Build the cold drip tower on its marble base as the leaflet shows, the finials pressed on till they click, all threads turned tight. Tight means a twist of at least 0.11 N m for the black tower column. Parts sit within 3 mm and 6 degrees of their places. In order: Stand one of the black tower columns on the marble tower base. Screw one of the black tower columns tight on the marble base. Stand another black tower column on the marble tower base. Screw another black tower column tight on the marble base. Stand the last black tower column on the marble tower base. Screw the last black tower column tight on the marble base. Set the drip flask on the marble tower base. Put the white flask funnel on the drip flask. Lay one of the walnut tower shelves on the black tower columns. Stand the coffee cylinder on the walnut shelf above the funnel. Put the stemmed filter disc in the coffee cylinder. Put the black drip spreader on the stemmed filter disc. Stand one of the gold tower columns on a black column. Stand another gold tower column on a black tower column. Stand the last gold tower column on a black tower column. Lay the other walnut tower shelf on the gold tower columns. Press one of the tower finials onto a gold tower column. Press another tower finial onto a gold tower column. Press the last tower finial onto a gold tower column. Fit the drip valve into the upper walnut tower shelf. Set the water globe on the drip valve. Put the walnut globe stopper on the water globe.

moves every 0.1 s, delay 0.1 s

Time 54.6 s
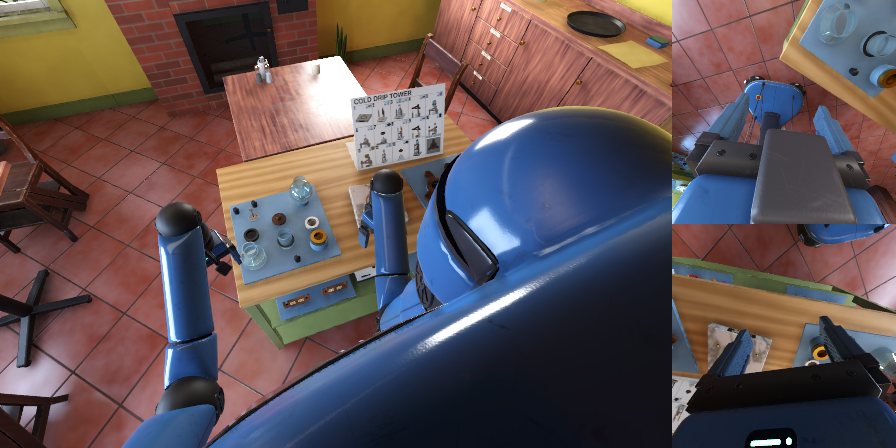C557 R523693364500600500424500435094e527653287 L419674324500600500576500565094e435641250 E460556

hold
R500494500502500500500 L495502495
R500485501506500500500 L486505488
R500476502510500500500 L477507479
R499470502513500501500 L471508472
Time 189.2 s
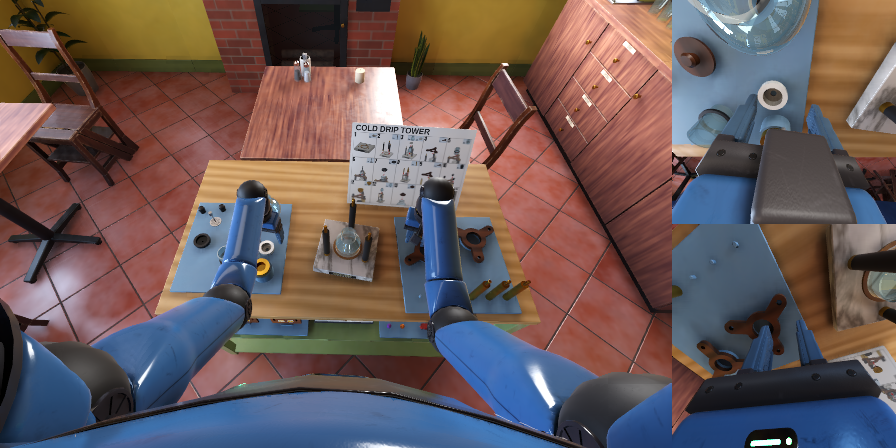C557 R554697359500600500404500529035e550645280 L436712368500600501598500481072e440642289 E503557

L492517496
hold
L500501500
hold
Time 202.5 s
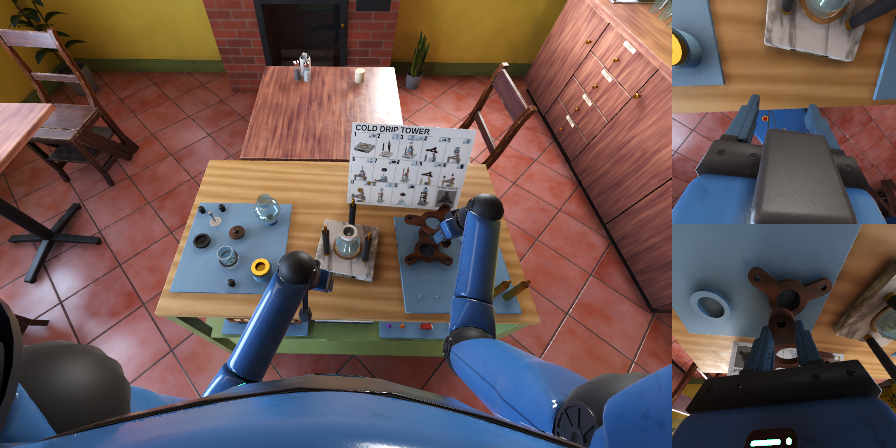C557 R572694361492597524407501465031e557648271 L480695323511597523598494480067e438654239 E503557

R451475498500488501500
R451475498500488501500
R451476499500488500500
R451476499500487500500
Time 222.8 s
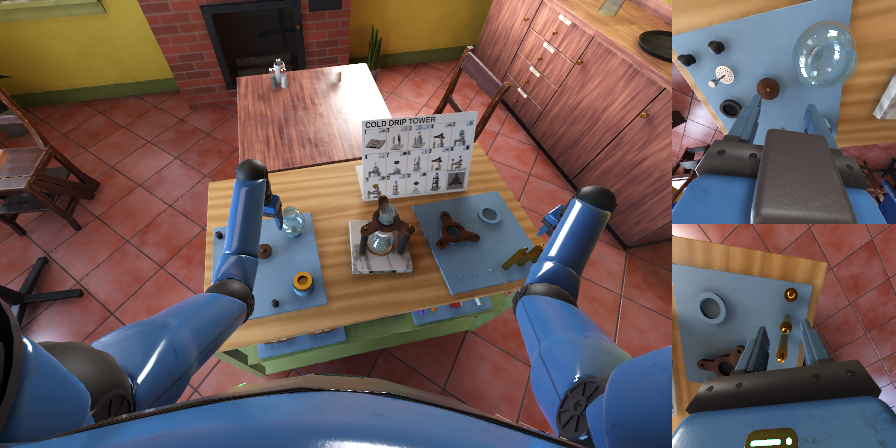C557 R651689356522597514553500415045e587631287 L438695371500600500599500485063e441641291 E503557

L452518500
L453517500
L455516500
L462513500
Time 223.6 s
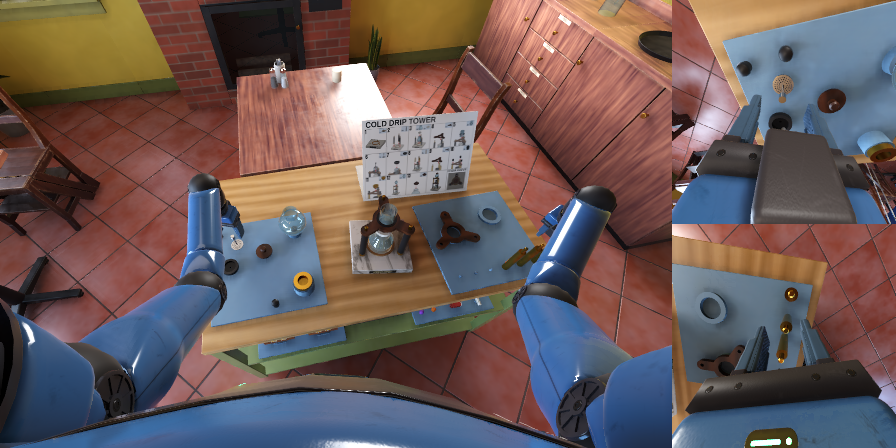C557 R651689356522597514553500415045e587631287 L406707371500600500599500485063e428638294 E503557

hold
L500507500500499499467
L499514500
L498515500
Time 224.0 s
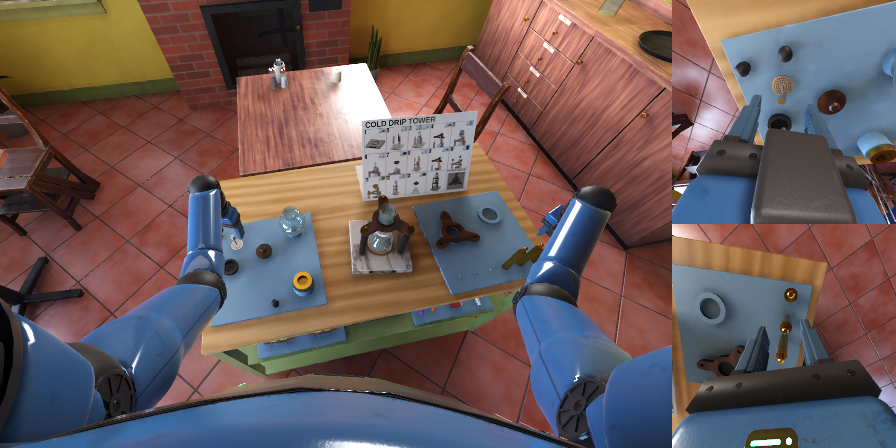C557 R651689356522597514553500415045e587631287 L406710371500600500599500486063e427638295 E503557

L499512500
L500506500
hold
hold
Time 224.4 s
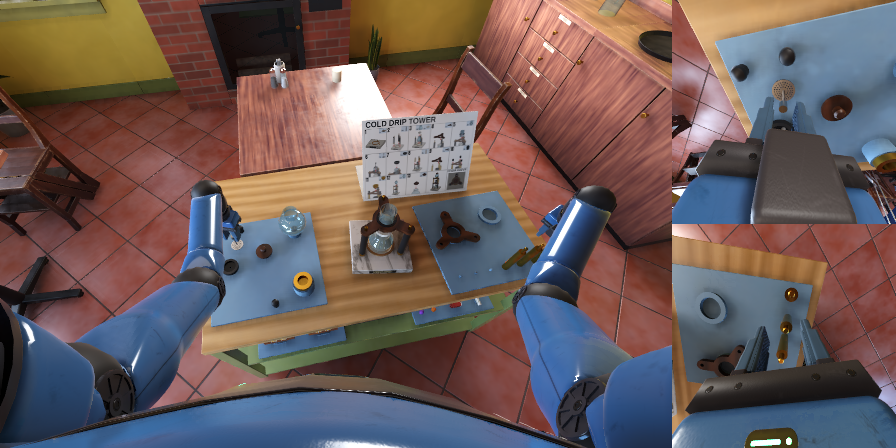C557 R651689356522597514553500415045e587631287 L406714371500600500599500486030e427637296 E503557

hold
hold
L500500500500500500470
hold
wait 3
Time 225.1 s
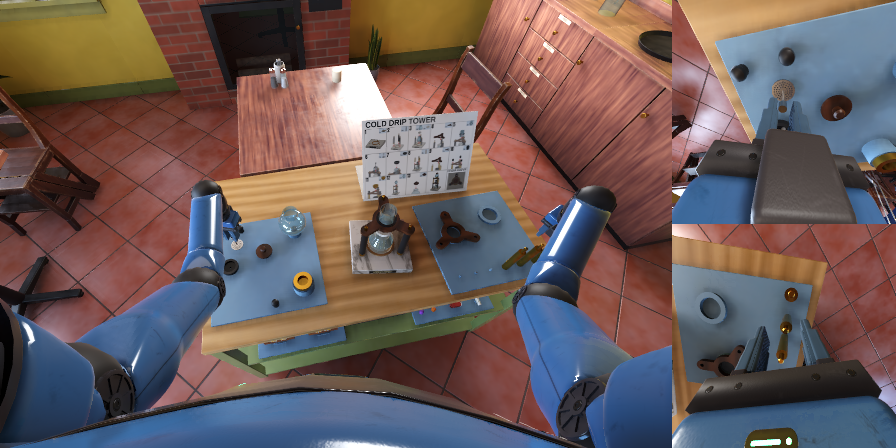C557 R651689356522597514553500415045e587631287 L406714371500600500599500486013e427637295 E503557

hold
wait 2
L500487500
L501472500
L504461500
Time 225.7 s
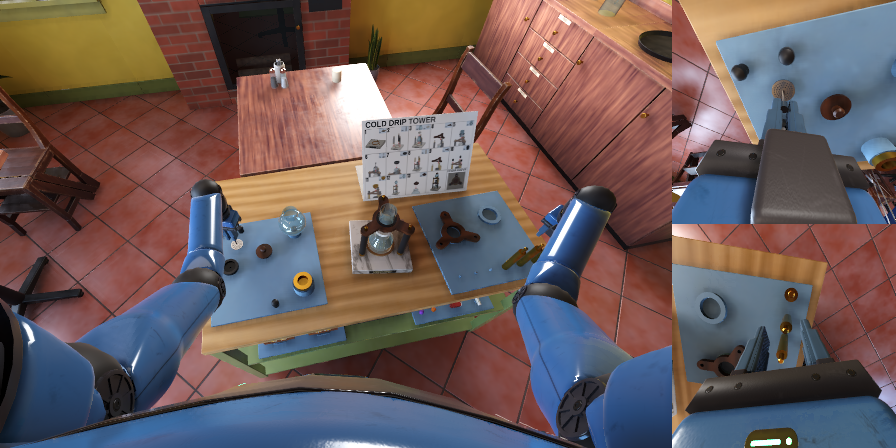C557 R651689356522597514553500415045e587631287 L406712371500600500599500486011e427638295 E503557

L509456499
L519456499
L529460500
L538467500
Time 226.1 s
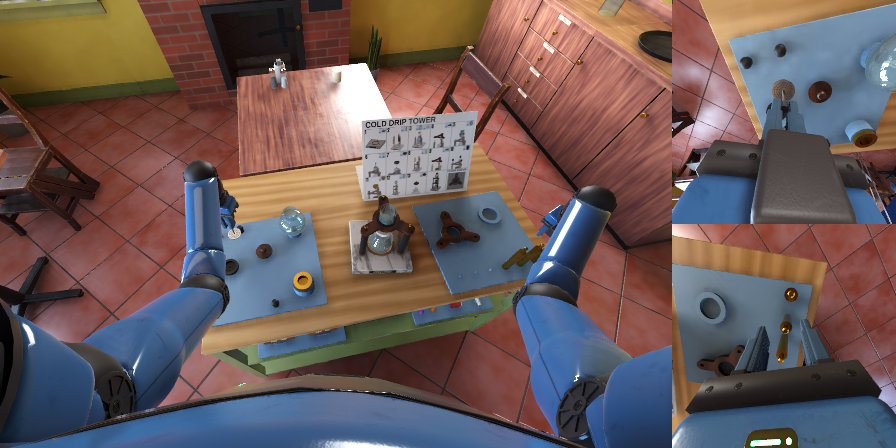C557 R651689356522597514553500415045e587631287 L412691371500600501599500486011e431640293 E503557

L544474499
L547480498501500500500
L549484498503500499500
L550485496506500499500
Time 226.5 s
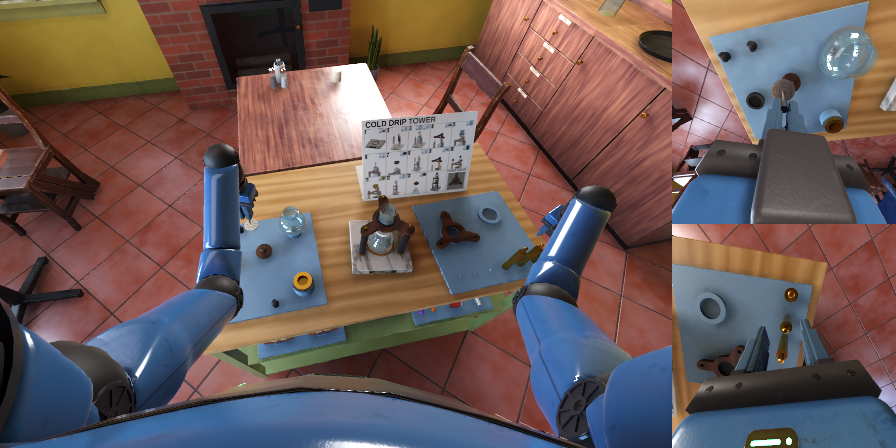C557 R651689356522597514553500415045e587631287 L429681371500600502599501486011e436640292 E503557

L550485495507500499500
L549486496507500498500
L549486497505501498500
L550485498504501497500
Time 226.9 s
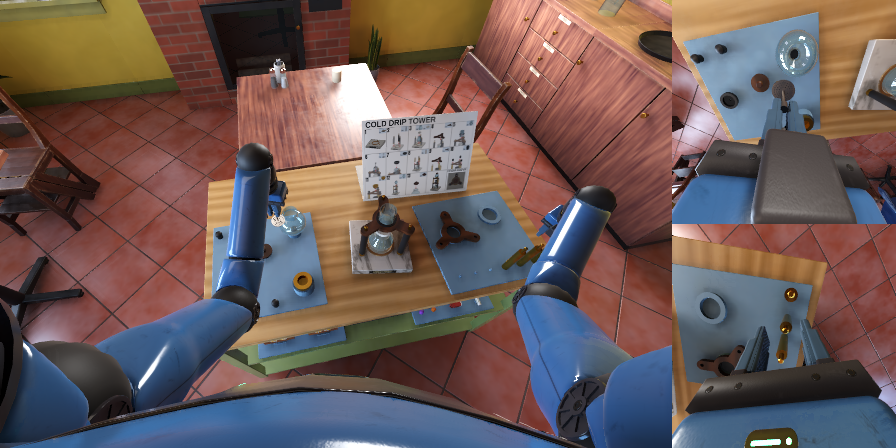C557 R651689356522597514553500415045e587631287 L451674369501599511599501486011e445643288 E503557

L550485499503500497500
L549485499501500498500
L549485499500500498500
L549485499499500498500
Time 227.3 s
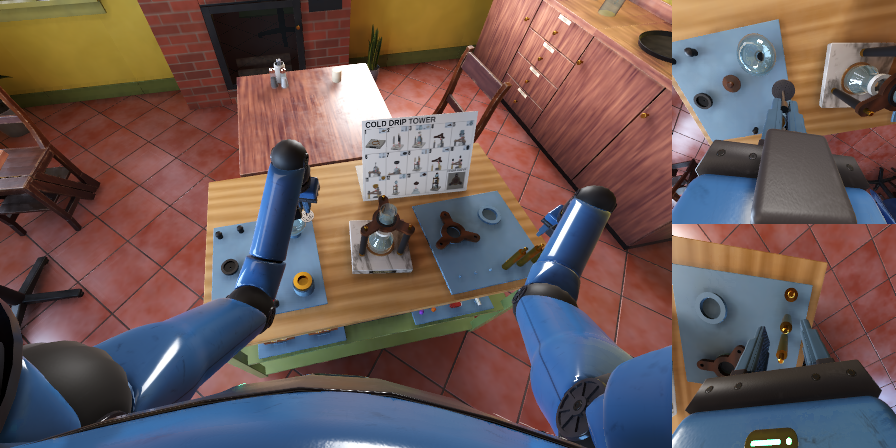C557 R651689356522597514553500415045e587631287 L476667369504599516599498485011e455641290 E503557

L550485500499501498500
L550485500
L549485500500500498500
L549485500499500498500
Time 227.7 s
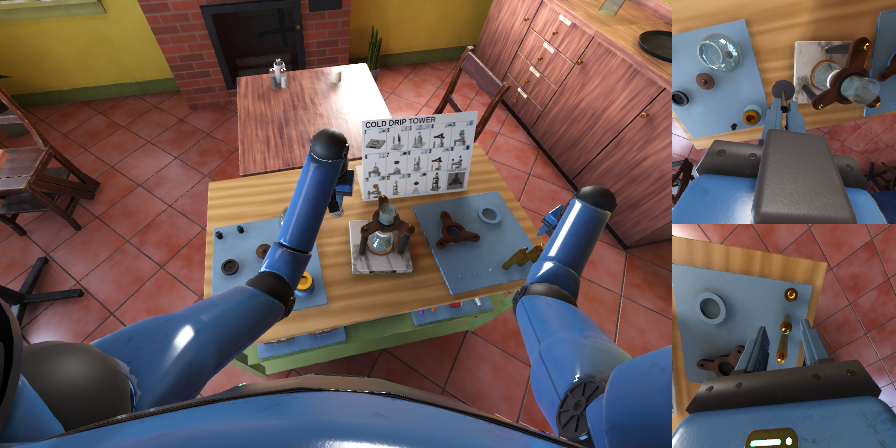C557 R651689356522597514553500415045e587631287 L499660369506599515599496485011e466635295 E503557

L549484500
L548485500498500499500
L545487501497500500500
L537494502495500502500
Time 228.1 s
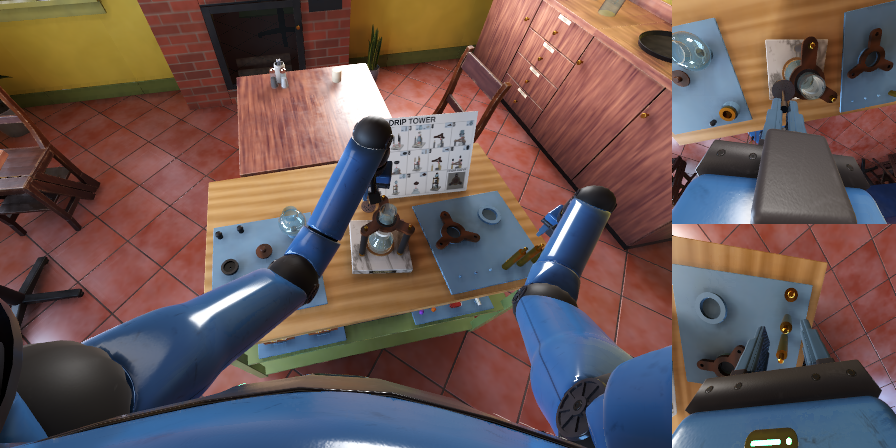C557 R651689356522597514553500415045e587631287 L520654370507599512599494485011e478624301 E503557

L527502503494500503500
L515506503494501504500
L505507502494500504500
L501504501
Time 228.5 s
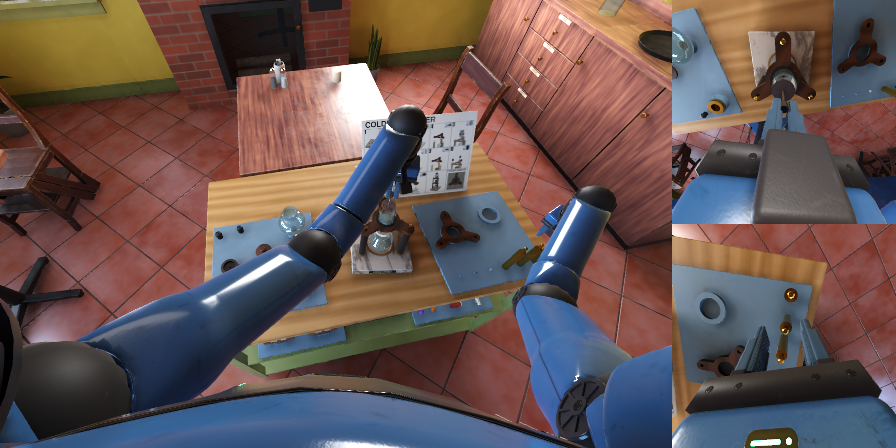C557 R650689356522597514553500415045e587631287 L531655371501600502599499485011e485613306 E503557

L499500501499500500500
L499499500
hold
hold
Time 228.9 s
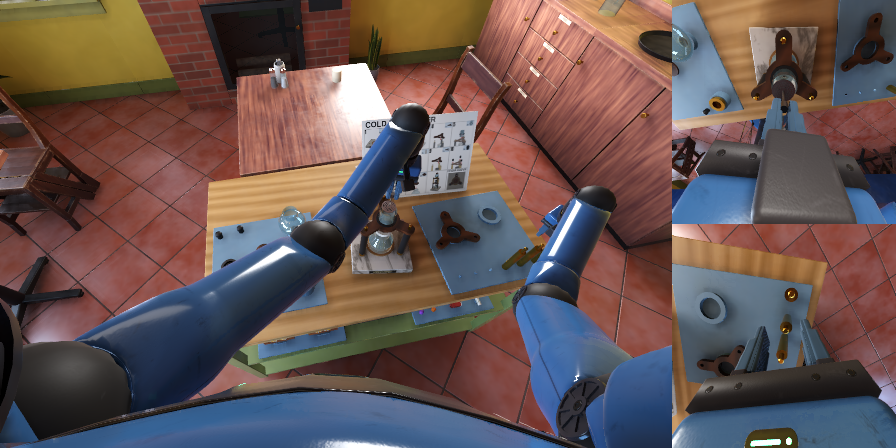C557 R651689356522597514553500415045e587631287 L531656371501600500599499485011e485612307 E503557

hold
L500501499
L500503499
L500504499
L500504499500500499500
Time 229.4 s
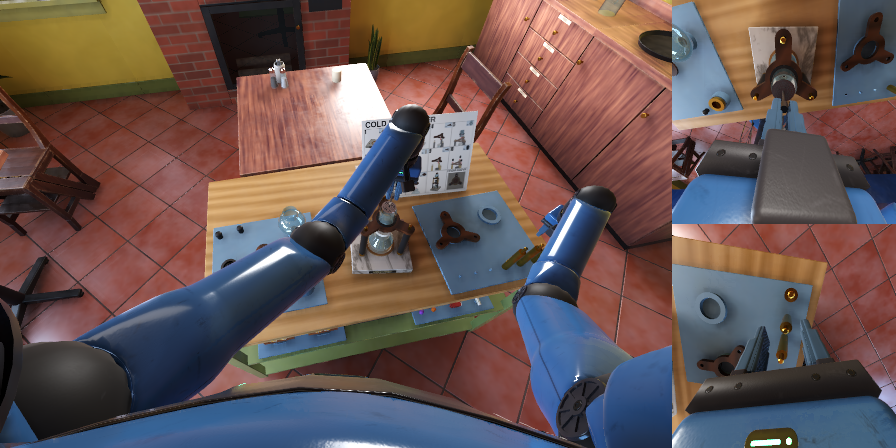C557 R651689356522597514553500415045e587631287 L531657371501600500599499485011e485613307 E503557

L501504500
L500505500
L500505500
L499505500
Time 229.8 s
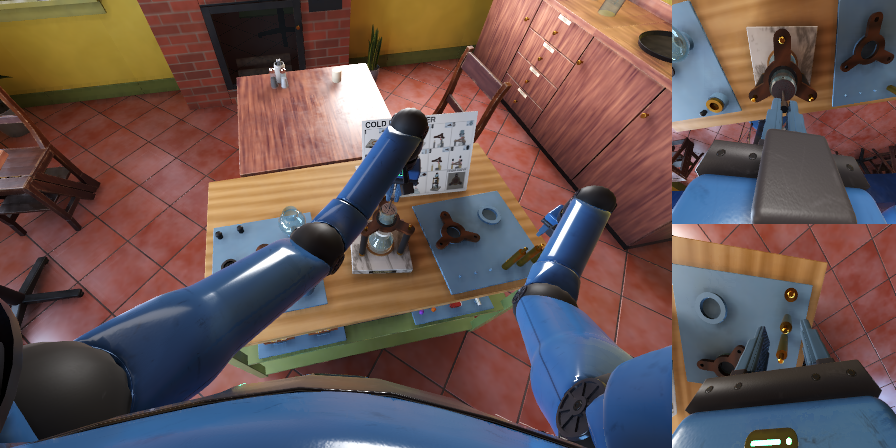C557 R651689356522597514553500415045e587631287 L531659371502600500599498485011e485613306 E503557

L499504499
L500505499
L500505500
L500504500
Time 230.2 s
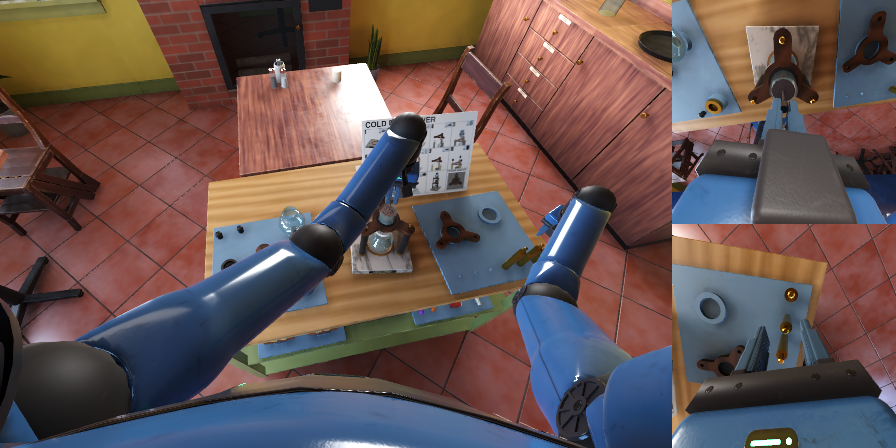C557 R651689356522597514553500415045e587631287 L531661371502600500599498485011e485614306 E503557

L500504500
L500505500
L500505500
L500504499
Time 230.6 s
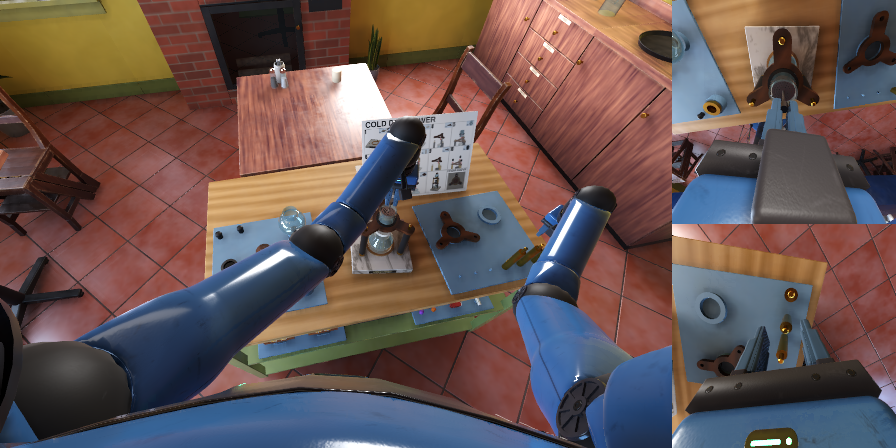C557 R651689356522597514553500415045e587631287 L531664371502600500599498485011e484614306 E503557

L500504499
L500505500
L499505500
L499504500
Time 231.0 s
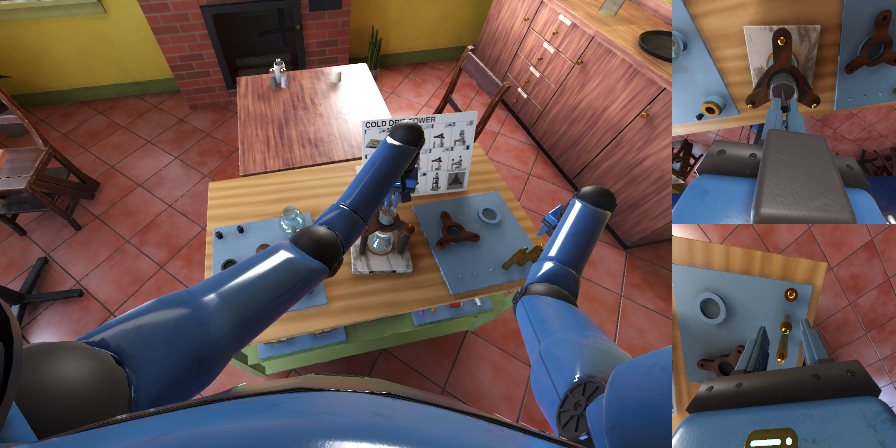C557 R651689356522597514553500415045e587631287 L531666371502600500599498485011e484615306 E503557

L500504500
L500504500
L500504500
L500505499
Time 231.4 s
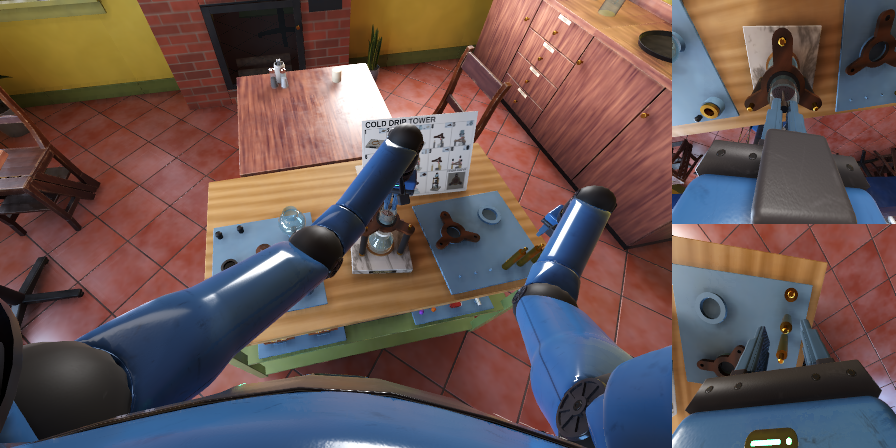C557 R651689356522597514553500415045e587631287 L531668371502600500599498485011e484615306 E503557

L500505499
L500505500
L500504500
L500504500
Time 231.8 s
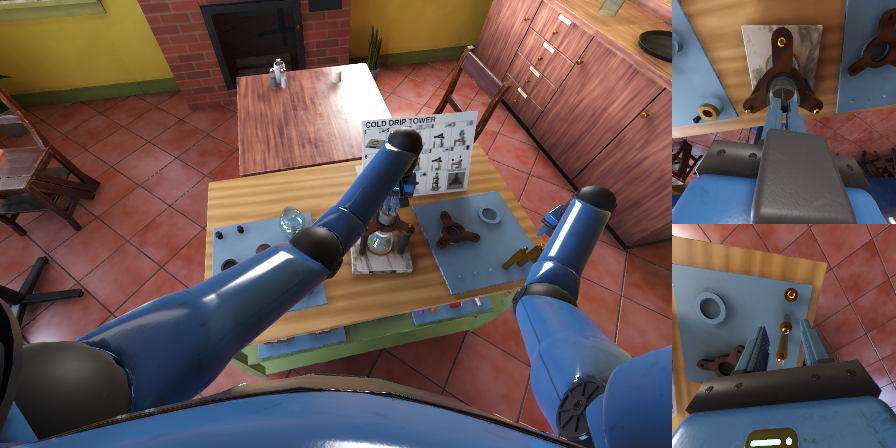C557 R651689356522597514553500415045e587631287 L531670371502600500599498485011e484615306 E503557

L500505500
L500504500
L499504499
L499505499
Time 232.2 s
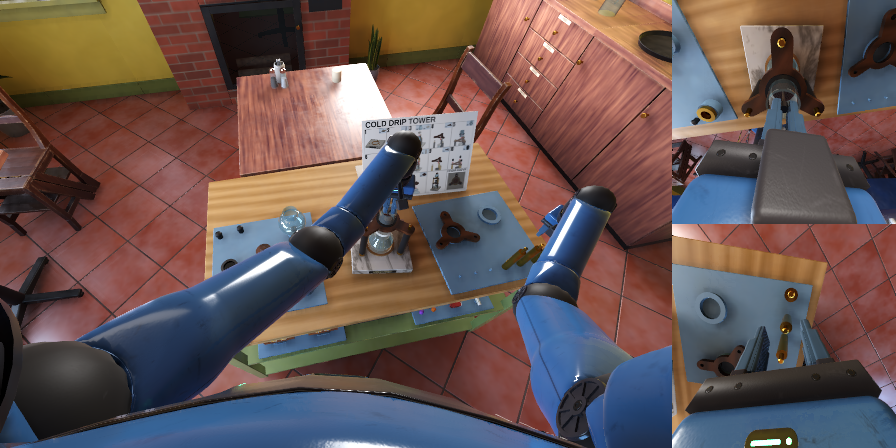C557 R651689356522597514553500415045e587631287 L531673371502600500599498485011e484615305 E503557

L500505500
L500505500
L500504500501500500500
L500505500
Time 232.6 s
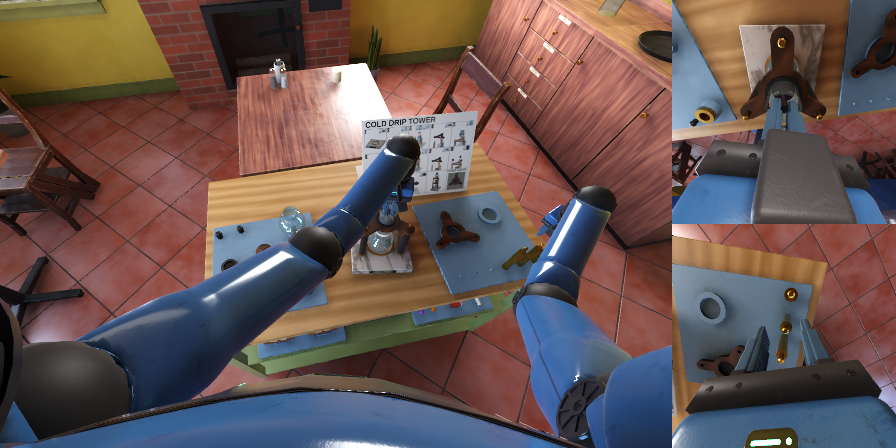C557 R651689356522597514553500415045e587631287 L531675371502600500599498485011e484615305 E503557

L500504499
hold
hold
hold
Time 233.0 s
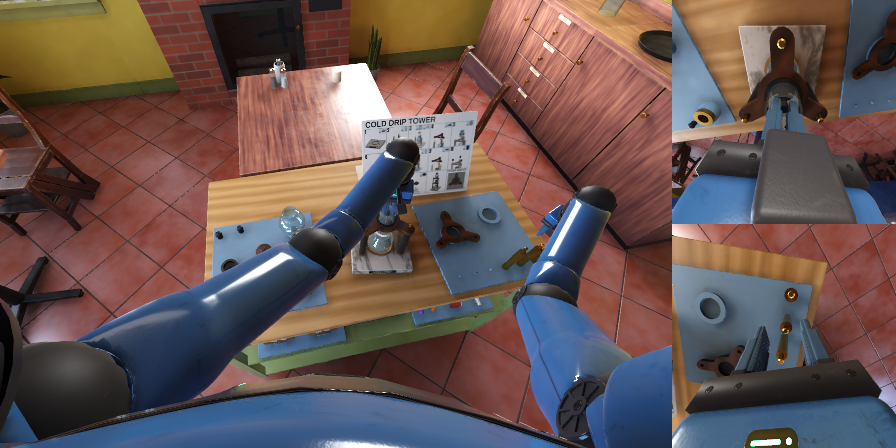C557 R651689356522597514553500415045e587631287 L531677371502600501599499485011e484616305 E503557

L500500500500500500510
L500500500500500500503
hold
hold
L500497500
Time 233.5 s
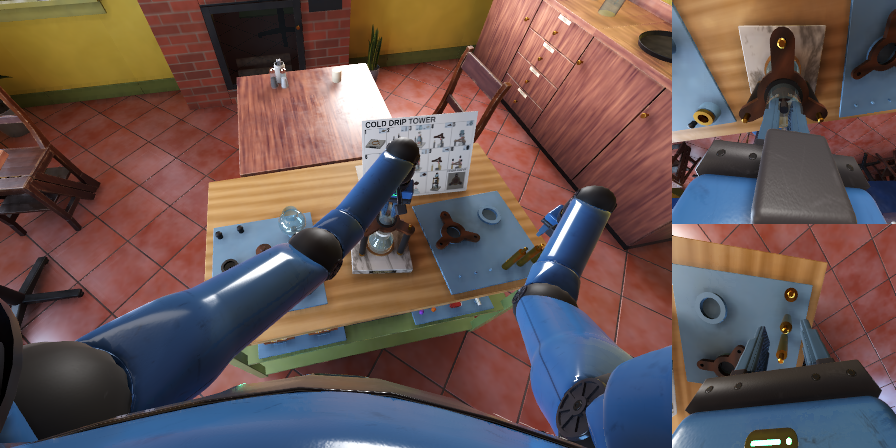C557 R651689356522597514553500415045e587631287 L531677371502600501599499485017e484615305 E503557

L500492500
L500489500
L499487499
L499489499
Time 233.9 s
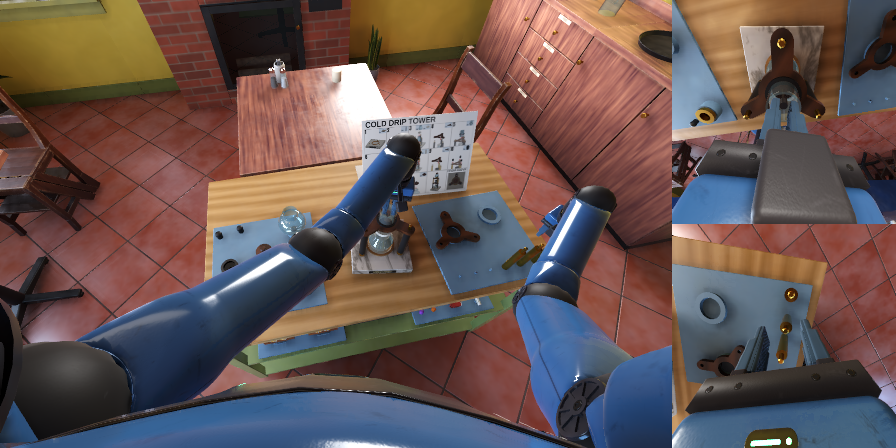C557 R651689356522597514553500415045e587631287 L531672371502600501599498485014e484616305 E503557

L500495500
hold
hold
L499487500500500500540
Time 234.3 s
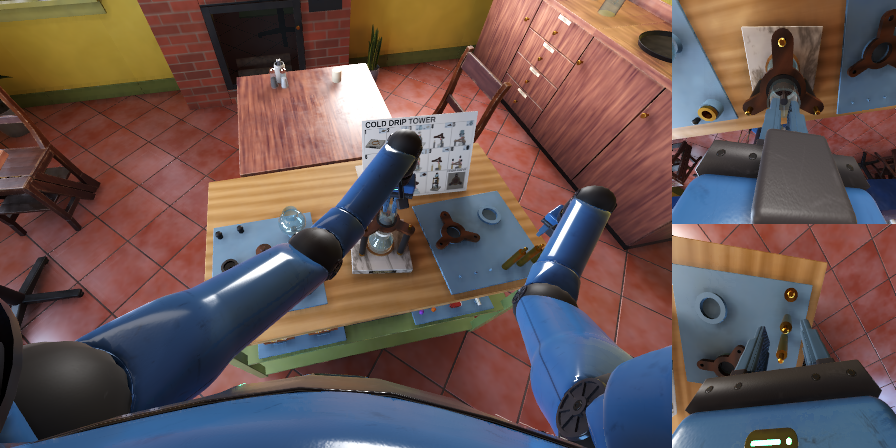C557 R651689356522597514553500415045e587631287 L531671371502600501599499485014e484615305 E503557

L497474499500500500540
L488475498500500500540
L477484496499500500540
L466499494499500500538
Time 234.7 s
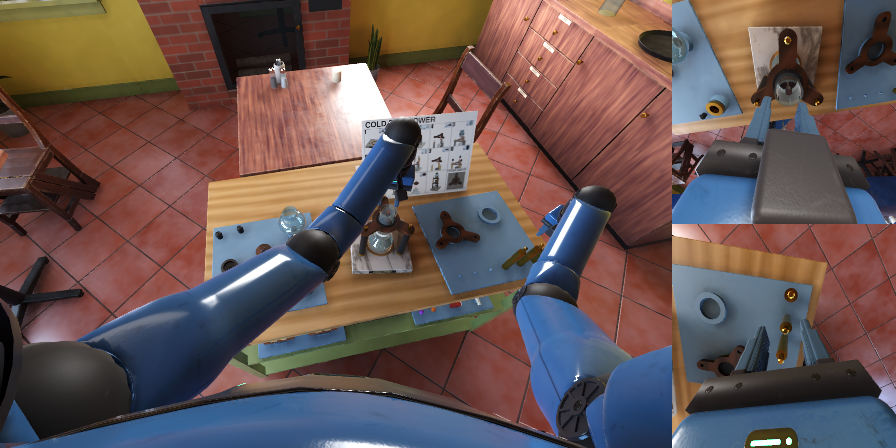C557 R650689356522597514553500415045e587631287 L526661370502600501599498485050e481618305 E503557

L458513493
L454521492
L453523492500500501500
L453523492
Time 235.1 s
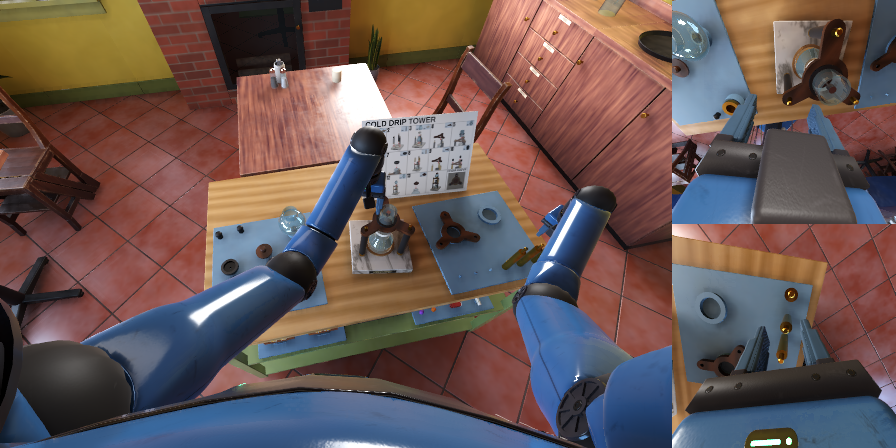C557 R651689356522597514553500415045e587631287 L506669367502600500599498485074e469631298 E503557

L453522492
L453522491
L453523492
L453523492
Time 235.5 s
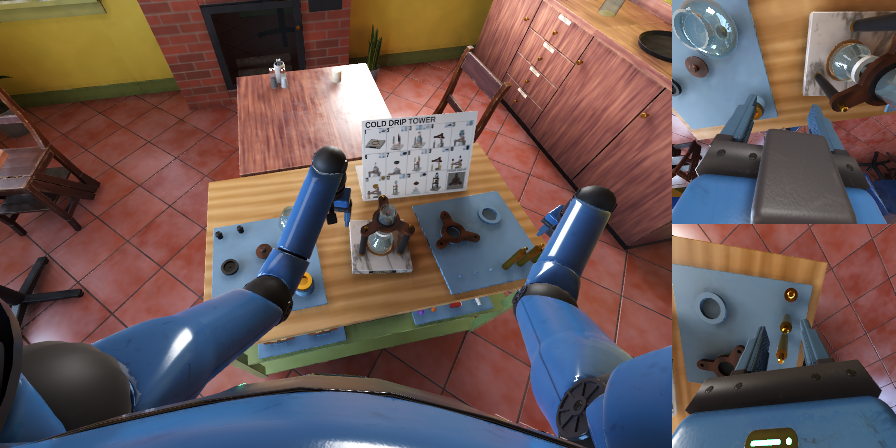C557 R651689356522597514553500415045e587631287 L488678363502600500599499485074e460638292 E503557

L453522492
L453522492500500501500
L453522492
L453522492
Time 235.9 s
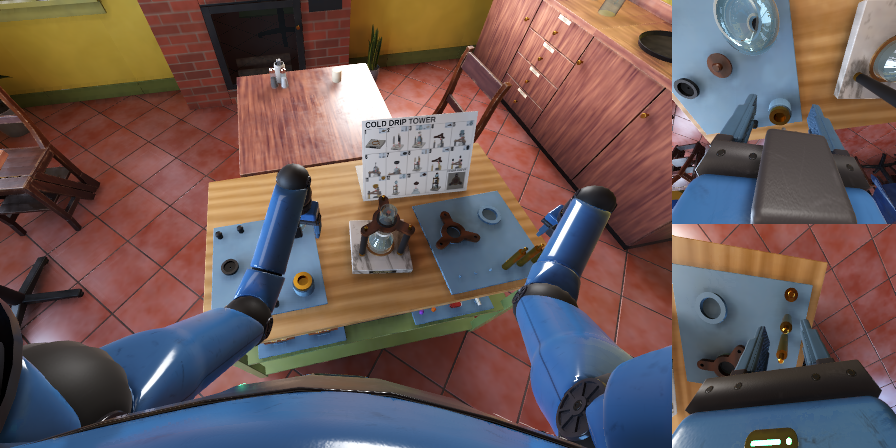C557 R651689356522597514553500415045e587631287 L464690359501600500599499485074e448646282 E503557

L453522492
L454522492
L454523492
L453522492500500501500
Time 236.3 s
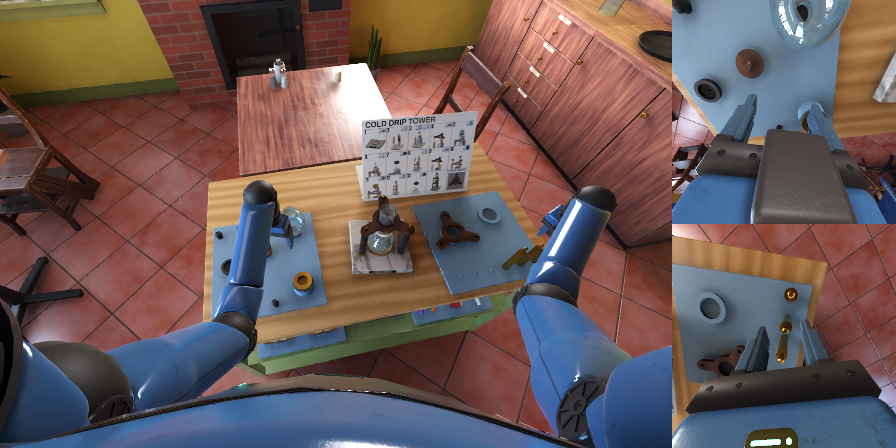C557 R651689356522597514553500415045e587631287 L446698356501600500599499485074e443648277 E503557

L453522492
L453522492
L453522492
L454522492500500501500
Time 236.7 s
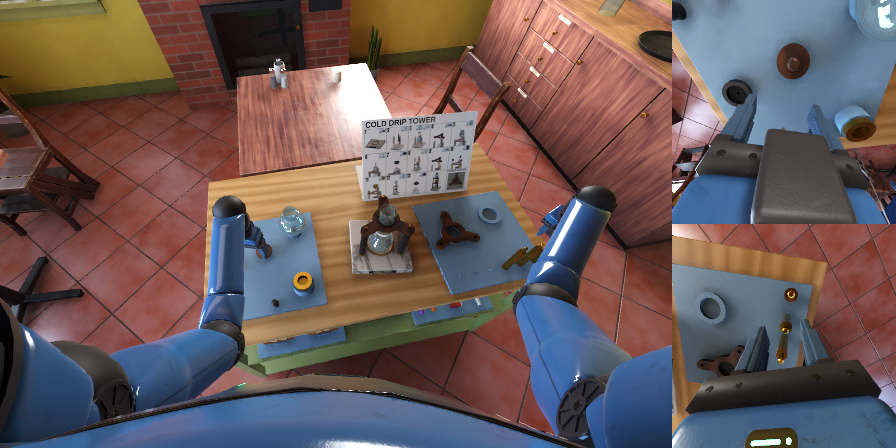C557 R651689356522597514553500415045e587631287 L422710352501600500599499485074e436649273 E503557

L457520493
L464516494
L473512495
L486506498
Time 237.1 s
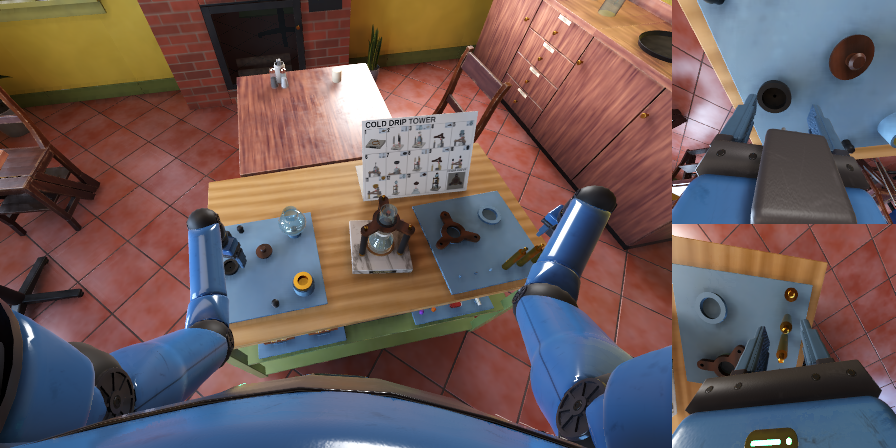C557 R651689356522597514553500415045e587631287 L407717349501600500599499485074e432649273 E503557

L496501500
hold
hold
L500509500
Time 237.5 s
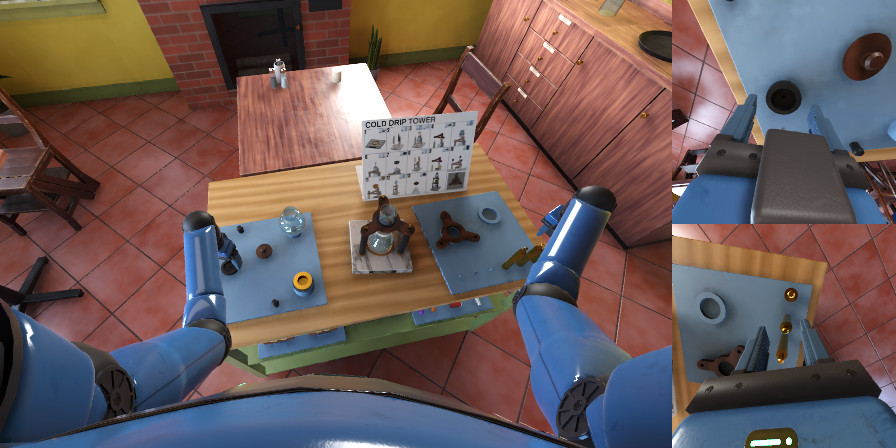C557 R650689356522597514553500415045e587631287 L405718349500600500599500485074e431649274 E503557

L500518500
L500518500
L500515500500499501500
L500508500
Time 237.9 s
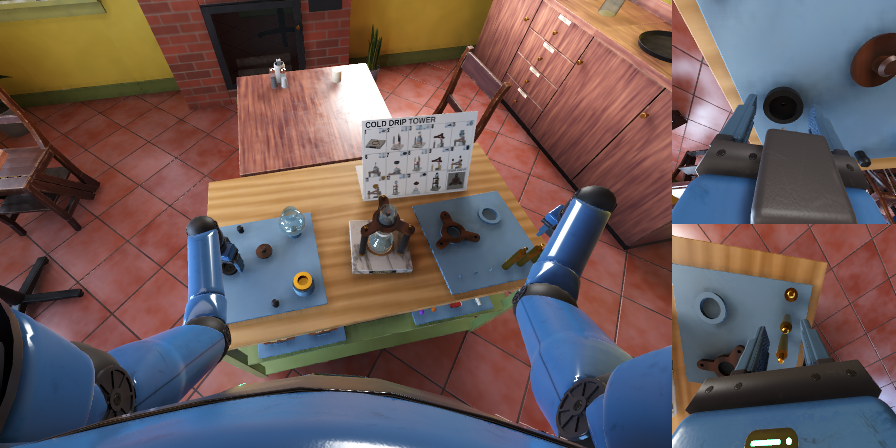C557 R651689356522597514553500415045e587631287 L405725349500600500599500485074e430648275 E503557

hold
hold
L500500499
hold
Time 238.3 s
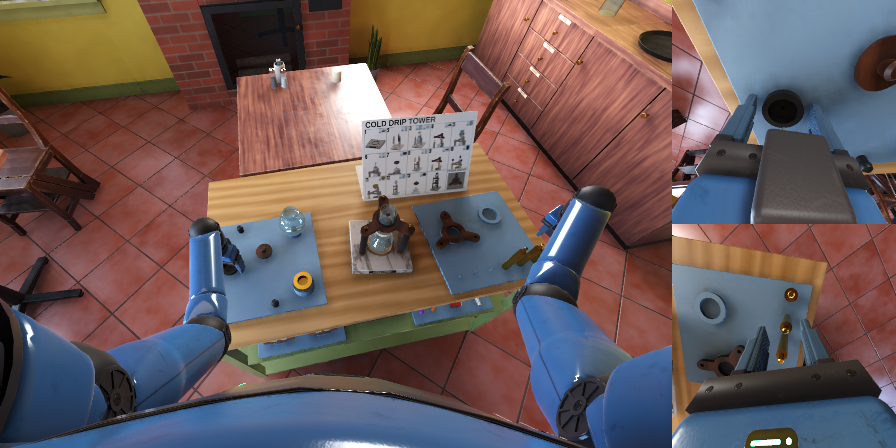C557 R651689356522597514553500415045e587631287 L405726349499600500599501486074e430648275 E503557

L500500500
L500500500500500500460
L500500500500500500460
L500499500500500500460
hold
L500500500500500500460
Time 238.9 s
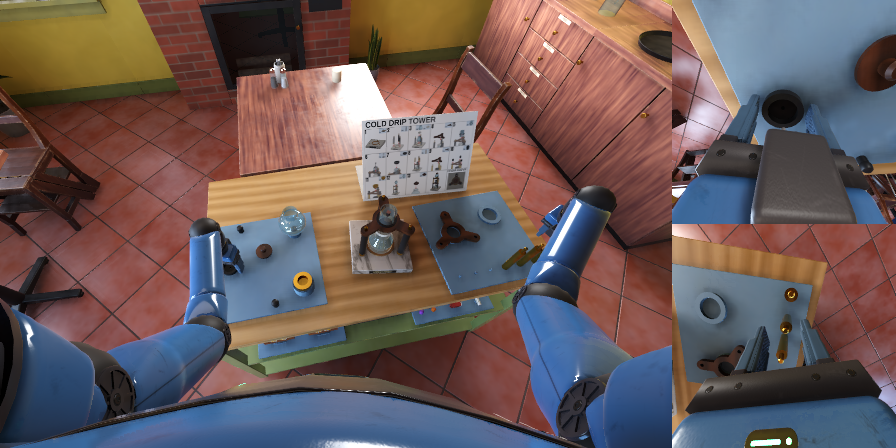C557 R651689356522597514553500415045e587631287 L405726348499600500599501486060e430648275 E503557

L500500500500500500490
L500500500500500500490
L500500500500500500490
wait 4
L503488500
L508477501
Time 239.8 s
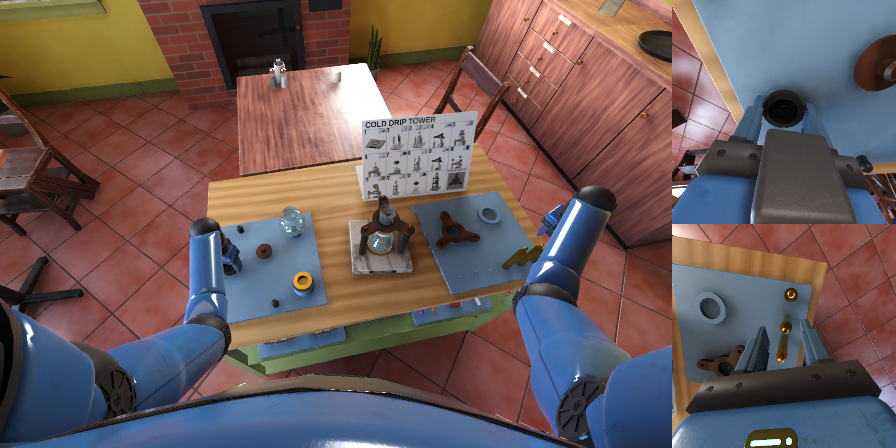C557 R651689356522597514553500415045e587631287 L405726348499600500599501486055e430648275 E503557

L521474503
L534476505
L541477507
L544477507
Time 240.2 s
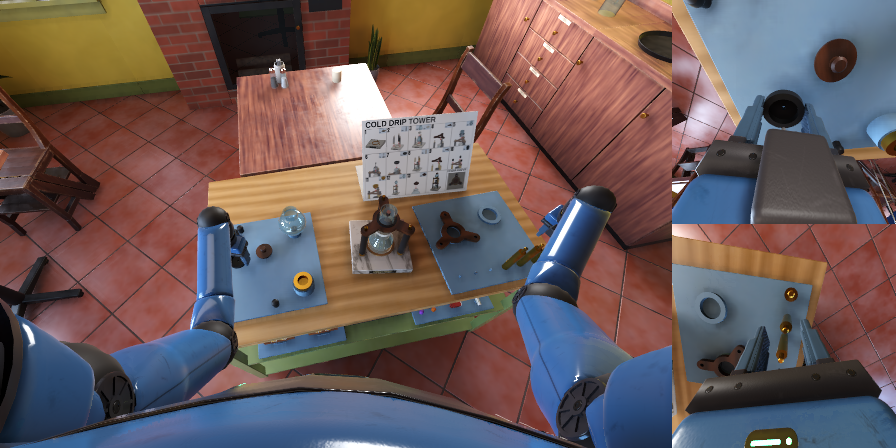C557 R651689356522597514553500415045e587631287 L419713351499600500599501486055e435649273 E503557

L545477507
L545478507
L545478508
L545478508500501499500
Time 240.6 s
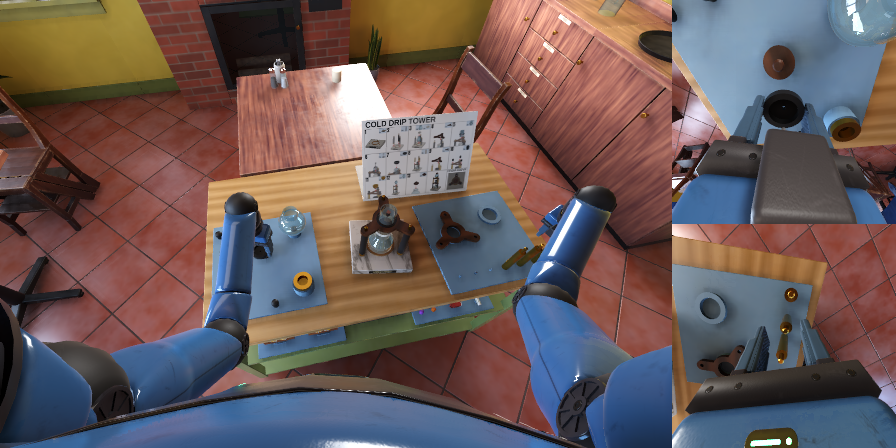C557 R651689356522597514553500415045e587631287 L436704354499600500599501486055e439649274 E503557

L545477508
L545477508
L545478507
L545478507
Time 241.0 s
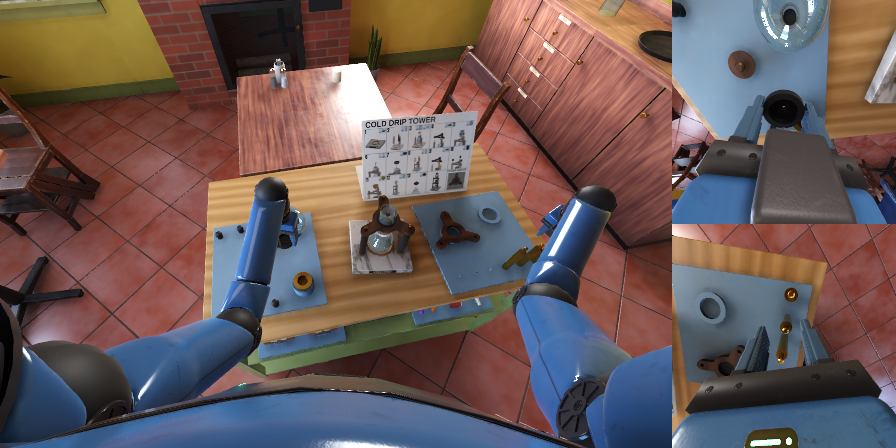C557 R651689356522597514553500415045e587631287 L459693358499600500599501485055e447647280 E503557

L545477508
L545477508
L545478507
L544478507
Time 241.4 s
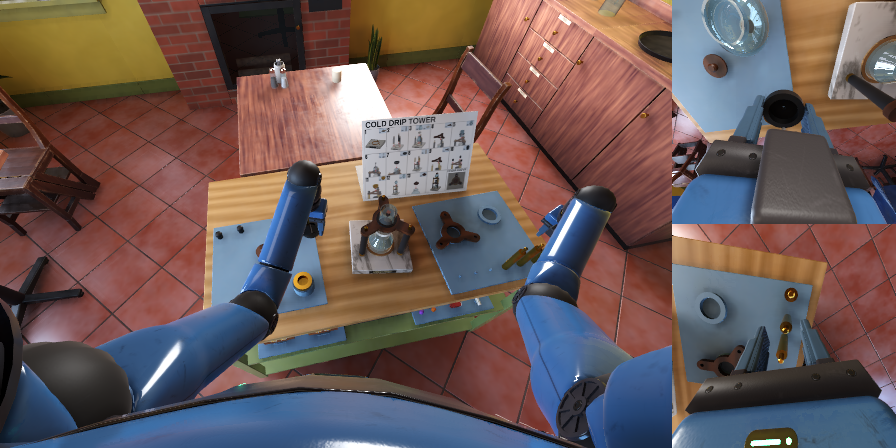C557 R651689356522597514553500415045e587631287 L477684362499600500599501485055e453643286 E503557

L544477507
L545477507
L545477507
L545477508
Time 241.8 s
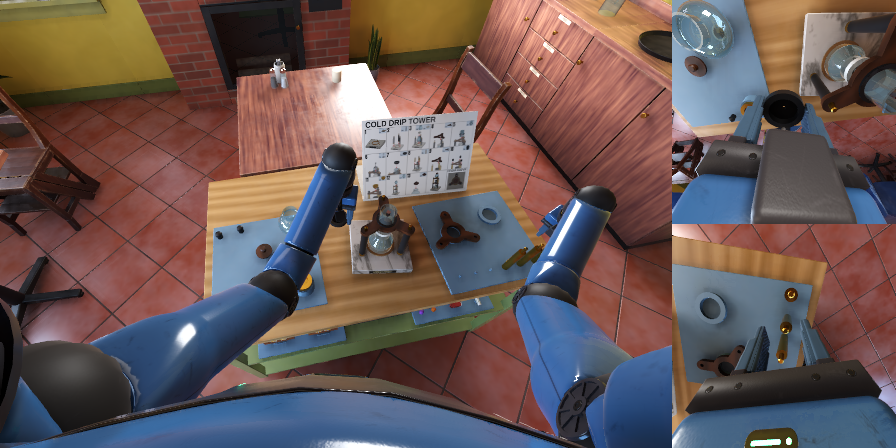C557 R651689356522597514553500415045e587631287 L499673365499600500599501485055e466634296 E503557

L545477508
L545477507
L544479507
L541483507
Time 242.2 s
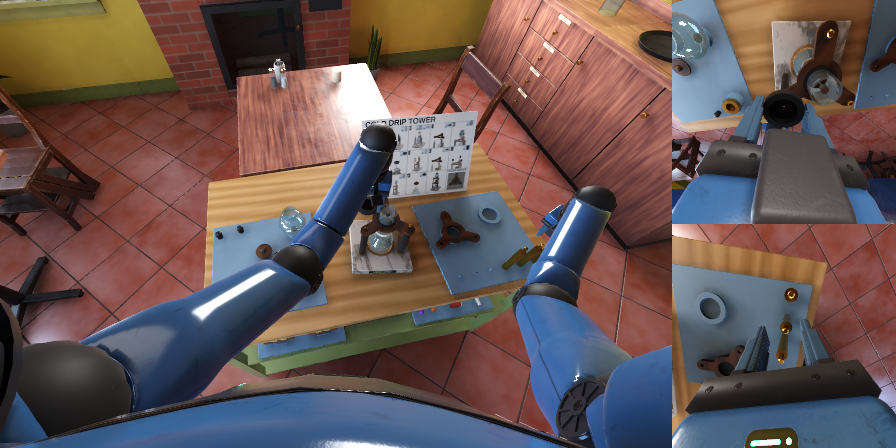C557 R651689356522597514553500415045e587631287 L517664369499600500599501485055e475625302 E503557

L533494505
L525507504
L513516502
L504519501
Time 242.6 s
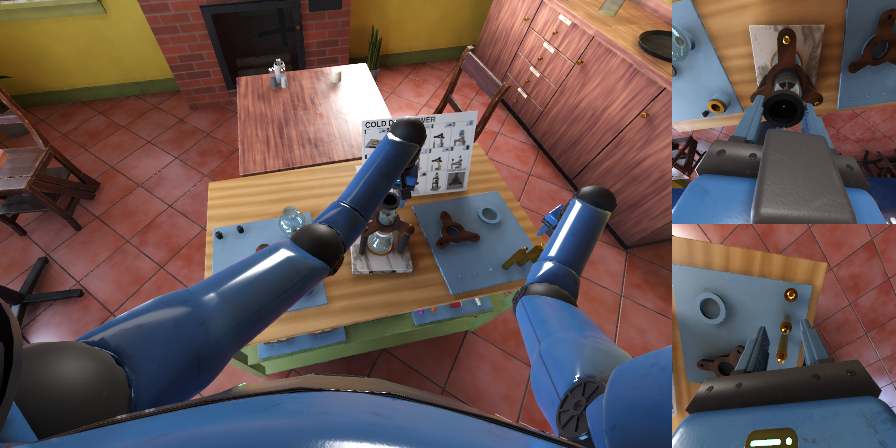C557 R650689356522597514553500415045e587631287 L531664371499600500599501485055e484614306 E503557

L500513500
hold
hold
hold
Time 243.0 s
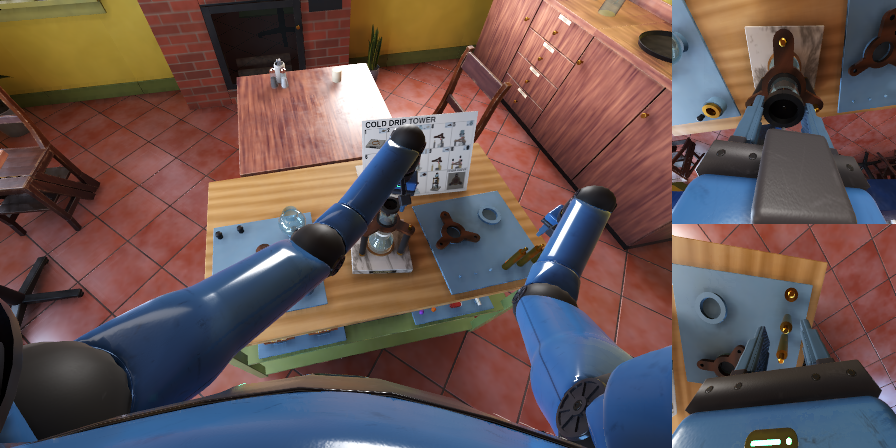C557 R651689356522597514553500415045e587631287 L531668371499600500599501485055e485613306 E503557

L500500500
L499502500
L499503500
L500504499
L500504499
